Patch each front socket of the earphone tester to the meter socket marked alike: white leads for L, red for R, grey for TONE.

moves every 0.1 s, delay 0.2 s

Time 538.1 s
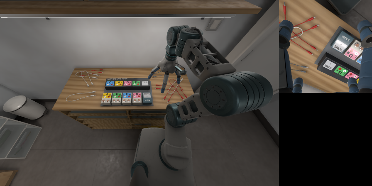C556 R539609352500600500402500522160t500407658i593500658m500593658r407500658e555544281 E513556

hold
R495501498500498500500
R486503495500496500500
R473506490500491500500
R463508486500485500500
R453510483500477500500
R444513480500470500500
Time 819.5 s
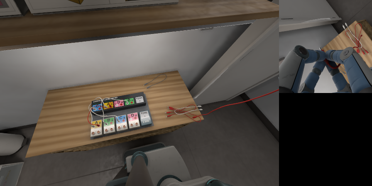C559 R601543290531584544409540489005t500488655i512500658m500512657r489500658e581543218 E578560

B486500500
B478500499
B471500499
B465500499
B459500499
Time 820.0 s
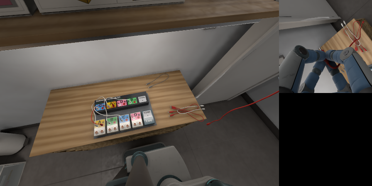C559 R601543290531584544409539489005t500488655i512500658m500512657r489500658e583543219 E578560

B452500499
B446500498
B442500498
B438500498
B435500498
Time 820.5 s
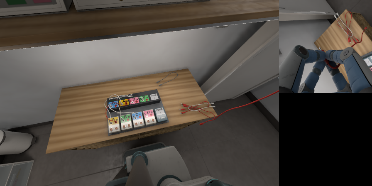C559 R601543290531584544409539489005t500488655i512500658m500512657r489500658e585543219 E578560

B432500498
B430500498
B429500498
B429500498
B429500498
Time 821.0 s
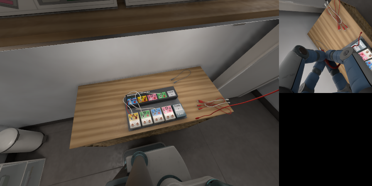C559 R601543290531584544409540489005t500488655i512500658m500512657r489500658e585543219 E578560

B431500497
B433501497
B436500498
B440500500
B444500500
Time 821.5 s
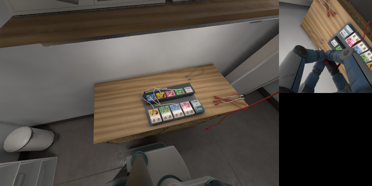C559 R601543290531584544409540489005t500488655i512500658m500512657r489500658e585543219 E578560

B449500498
B455500499
B462500499
B469500499
B476500499
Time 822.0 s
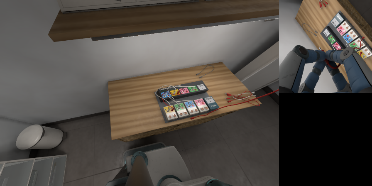C559 R601543290531584544409540489005t500488655i512500658m500512657r489500658e584543219 E578560

B482500499
B490500500
hold
hold
hold
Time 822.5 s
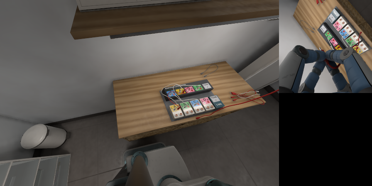C559 R601543290532584544409540489005t500488655i512500658m500512657r489500658e582543218 E578560

hold
hold
hold
hold
R498500499
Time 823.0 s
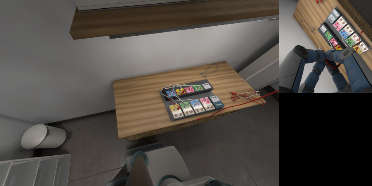C559 R601543290531584544409540489005t500488655i512500658m500512657r489500658e581543218 E578560

R496500499
R493500498
R489500498
R484500497500500501500
R480499496500499503500
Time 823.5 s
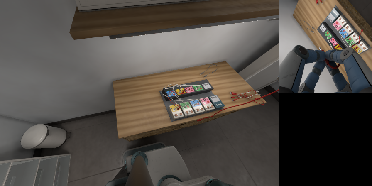C559 R599543290531584544409540489005t500488655i512500658m500512657r489500658e581542218 E578560

R475499494499498505500
R471500493499498507500
R466500493499498509500
R462500492499497511500t500521487i462500470m500465473r538500471
R457500492499496513500t500524485i459500466m500461469r541500466
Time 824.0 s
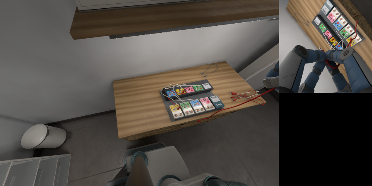C559 R586543287524586544406532487005t500488655i512500658m500512657r489500658e579542216 E578560

R453500491499496514500t500526482i456500461m500458464r544500461
R449500492499496514500
R447500493498496514500
R446500496498496515500
R446500499499496515500
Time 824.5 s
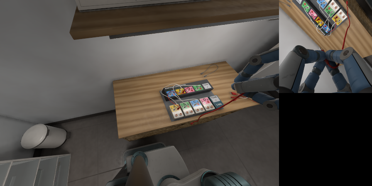C559 R561543283501590544402510481004t500488655i512500658m500512657r489500658e577542214 E578560

R448500502500496514500
R450500504500496514500
R453500507499496513500
R457499509500497511500
R461500510500498508500
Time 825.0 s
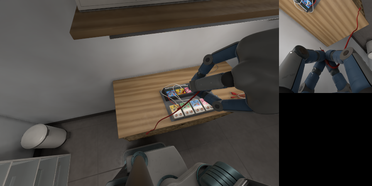C559 R534543283476588542404486474004t500488655i512500658m500512657r489500658e576542217 E578560

R466500511500498506500t500523484i459500466m500462469r541500466
R471500511500498504500t500523485i460500467m500463470r540500467
R475500512500499503500t500518489i466500475m500469477r534500475
R480499511
R485499511
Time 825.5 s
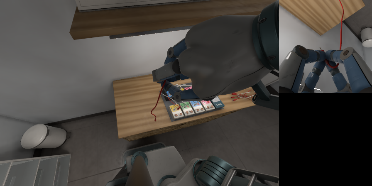C559 R516543289465584540408475471005t500488655i512500658m500512657r489500658e571542225 E578560

R490500509
R493500506
R495500504
hold
R499499501
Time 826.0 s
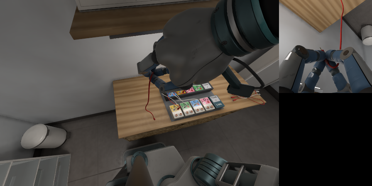C559 R509543293464584540408474471005t500488655i512500658m500512657r489500658e566542231 E578560

hold
R500500500
hold
hold
R500501500
